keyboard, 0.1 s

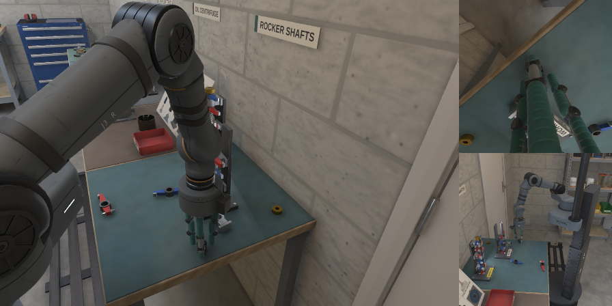R -53 580 509, 0 100 0, -86 0 -51, 40. Base. Camera 608, 2 51 86, 100 -3 0

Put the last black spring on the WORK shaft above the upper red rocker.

-
